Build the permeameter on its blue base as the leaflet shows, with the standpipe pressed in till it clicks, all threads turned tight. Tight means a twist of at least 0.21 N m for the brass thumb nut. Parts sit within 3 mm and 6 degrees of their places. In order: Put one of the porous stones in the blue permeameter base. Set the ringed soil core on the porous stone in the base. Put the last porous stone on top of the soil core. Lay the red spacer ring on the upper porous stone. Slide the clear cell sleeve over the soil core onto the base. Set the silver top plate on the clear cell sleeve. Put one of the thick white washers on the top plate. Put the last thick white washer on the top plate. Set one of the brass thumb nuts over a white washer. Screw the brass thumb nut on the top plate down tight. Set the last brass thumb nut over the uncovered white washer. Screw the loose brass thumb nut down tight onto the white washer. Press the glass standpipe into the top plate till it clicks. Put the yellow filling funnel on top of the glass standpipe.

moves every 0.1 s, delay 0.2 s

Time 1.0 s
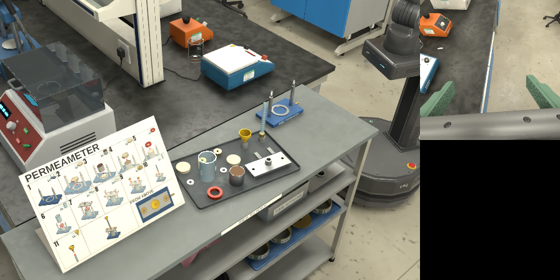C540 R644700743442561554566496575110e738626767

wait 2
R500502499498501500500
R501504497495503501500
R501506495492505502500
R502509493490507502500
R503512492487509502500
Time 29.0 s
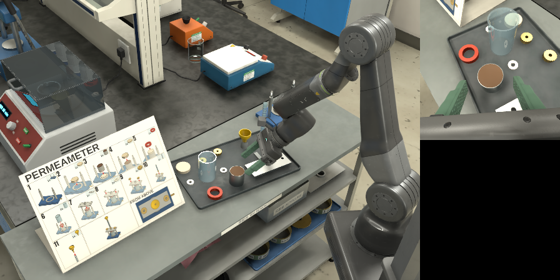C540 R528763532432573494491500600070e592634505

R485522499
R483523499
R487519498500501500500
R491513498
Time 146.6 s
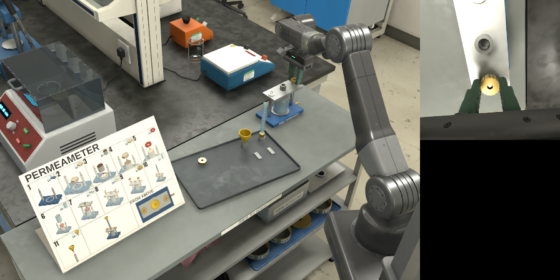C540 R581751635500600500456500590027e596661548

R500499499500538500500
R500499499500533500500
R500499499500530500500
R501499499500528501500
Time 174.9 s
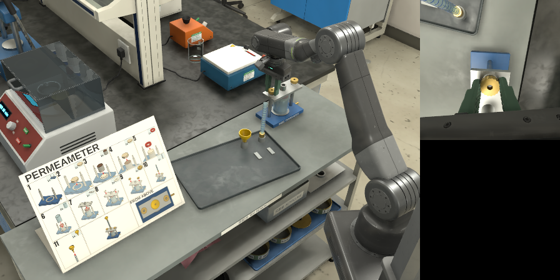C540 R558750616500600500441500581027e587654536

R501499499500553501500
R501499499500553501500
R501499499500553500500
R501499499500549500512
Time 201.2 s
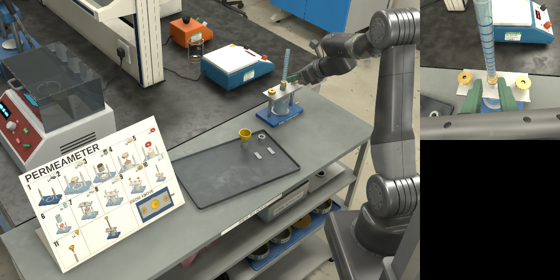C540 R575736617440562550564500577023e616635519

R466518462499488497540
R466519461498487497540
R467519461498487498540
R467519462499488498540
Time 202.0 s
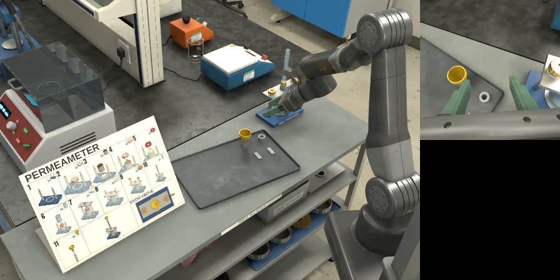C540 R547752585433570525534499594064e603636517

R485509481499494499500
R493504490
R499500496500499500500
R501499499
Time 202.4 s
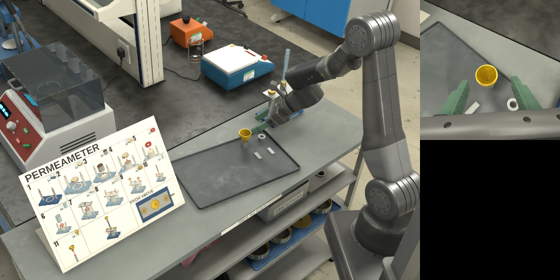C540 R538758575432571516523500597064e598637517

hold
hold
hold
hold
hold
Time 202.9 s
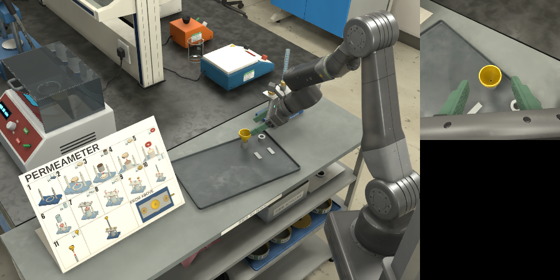C540 R538758575432571516523500597064e598637517

hold
R496506501
R490512502
R485518502500499500500
R484518503
R488515503
R492510501
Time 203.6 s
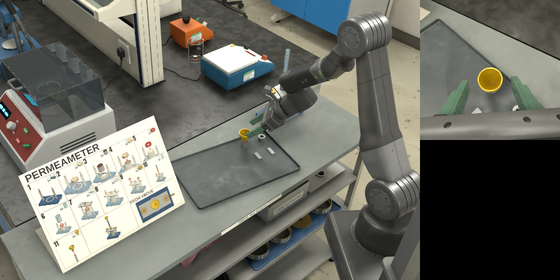C540 R533764576432571515522500598064e593642523

R496505500
R499501499
hold
hold
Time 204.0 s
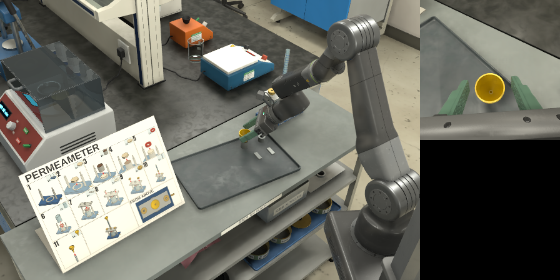C540 R530768577432571515522500598064e591644525

R501499499500500500473
hold
hold
hold
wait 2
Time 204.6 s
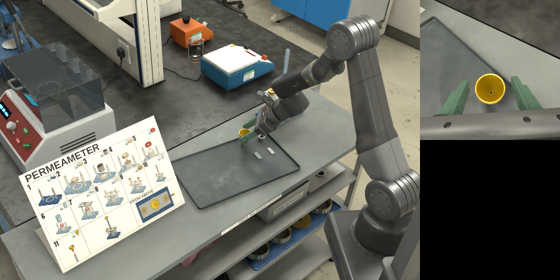C540 R529768577432571515522500598052e591644525

R501497499
R501489499500500500494
R502478500
R504468502500501500500
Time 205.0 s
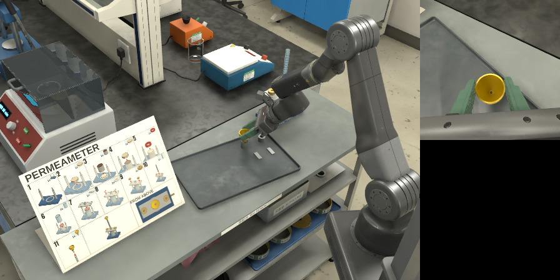C540 R530767577432571515522500598043e591643524

R506461506500503500500
R512456514501506500500
R518453521501508500500
R521452524500509500500
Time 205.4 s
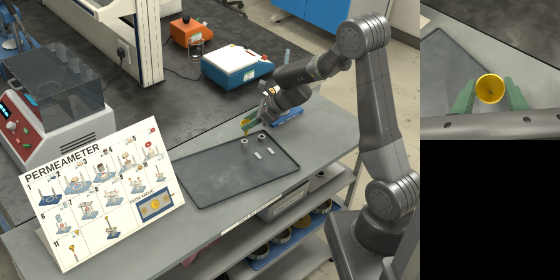C540 R531753579432572517525500597043e597636514

R520452524500510500500
R520452525500510500500
R520452525500509500500
R521453524501509500500
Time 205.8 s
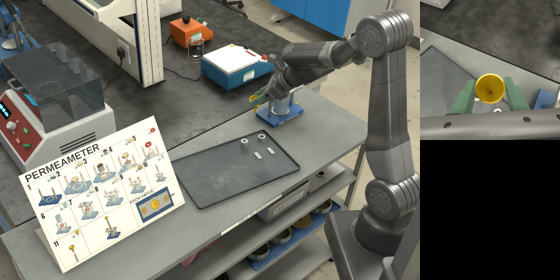C540 R540733589435572526538500593043e606630505

R521453524501510500500
R521452524500510500500
R521453526500510500500
R523457528500510500500
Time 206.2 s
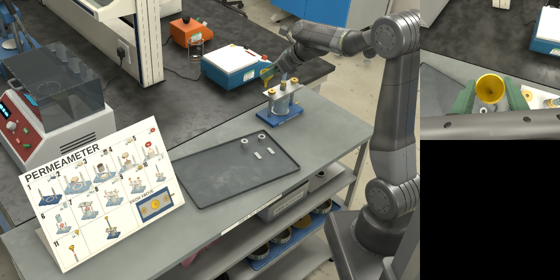C540 R548712600440571535550500586043e611628499

R526462531500511500500
R531473536501511500500
R532486538501511500500
R527498532500509500500
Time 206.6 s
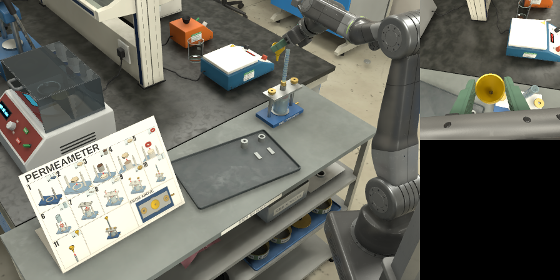C540 R559695613446572544563500578043e613628501

R519504522500506500500
R510503510501503500500
R503501502
hold
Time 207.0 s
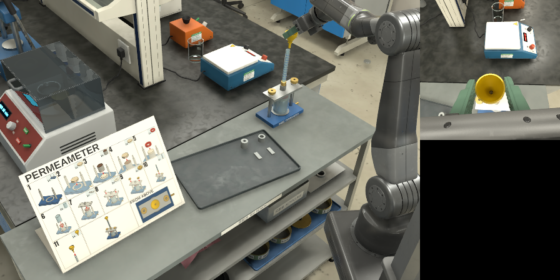C540 R569694625451572550571500570043e613630507

hold
hold
hold
hold
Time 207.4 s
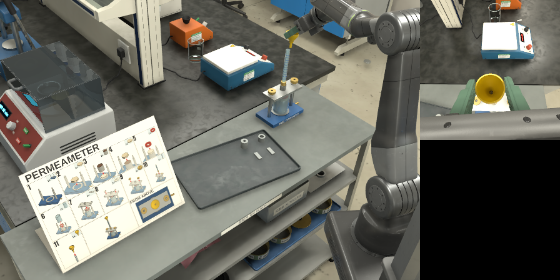C540 R569695625451571550572500570043e613630507

R500499498
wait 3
R498503502
R495507504
R496510503
R499509500
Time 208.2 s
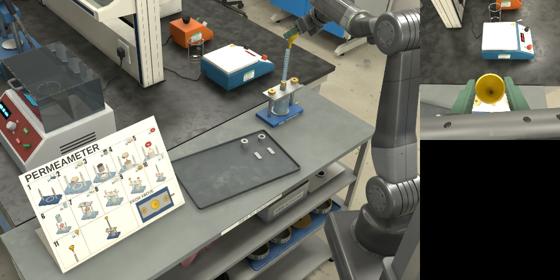C540 R568696626451572550572500570043e613630508

R501509499500501501500
R501509498
R501509499500500500500
R501507499
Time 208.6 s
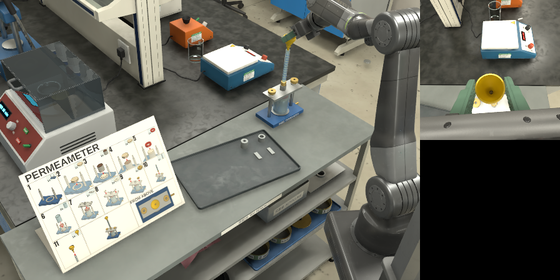C540 R568701627451571551572500569043e612631509

R501504499
hold
hold
R500500499500500500510
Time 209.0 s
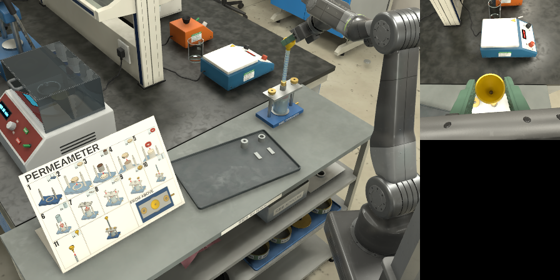C540 R568703627451571550572500569043e612631510

hold
hold
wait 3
R501497497
R505489494
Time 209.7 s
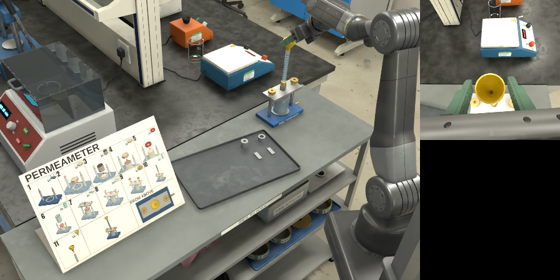C540 R568703627451571550572500569053e612631510

R510481489500500500540
R519477480500500500540
R526477473500500500536
R533482466
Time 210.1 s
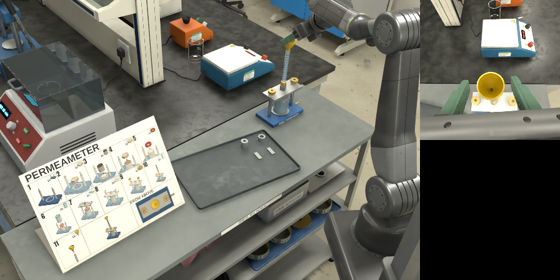C540 R570698624451571550572500569085e615629504

R535488464
R529492470
R520495479
R510498489
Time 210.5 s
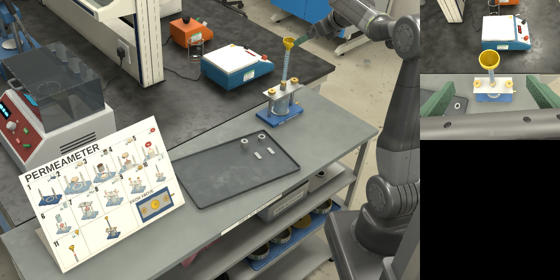C540 R584691610451571551572500569110e621625489

hold
hold
hold
hold
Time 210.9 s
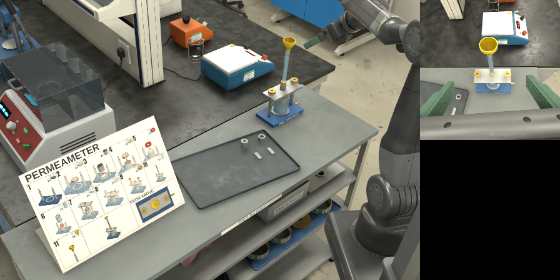C540 R588690606451571550572500569110e622624486

hold
hold
hold
hold
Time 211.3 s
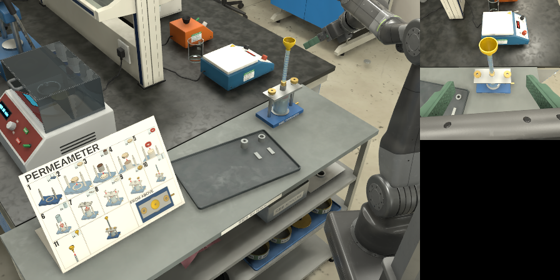C540 R588690606451571550572500569110e622624486

hold
hold
hold
hold
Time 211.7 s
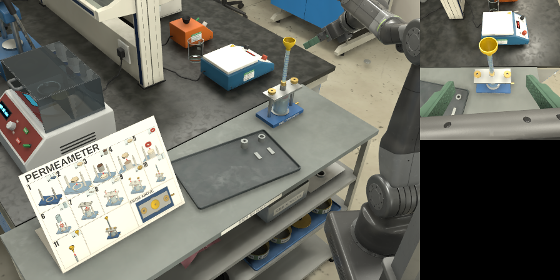C540 R588690606451571550572500569110e622624486

done
